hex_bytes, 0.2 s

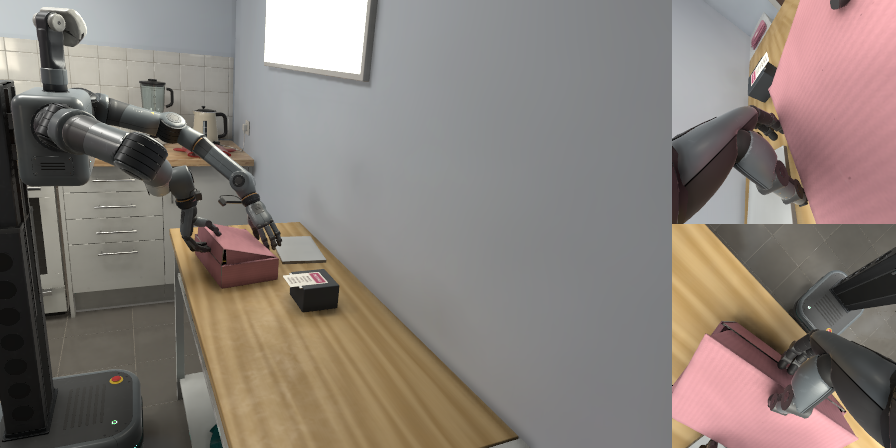R -348 570 1424, 68 61 40, -52 79 -32, 40, tips 17 17 124, 26 73 125, 6 75 124, -15 71 121. L -199 610 1556, 23 96 19, -57 -2 82, 86, tips 17 5 124, 28 -97 125, 6 -98 125, -17 -98 121. Base. Camera 1478, 3 32 95, 100 -9 0

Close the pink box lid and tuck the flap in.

8008247FA7587FD800AD48007EE8008008008008007E28038008008008008008008008008001A6800800800800800800800800800800800800800800800
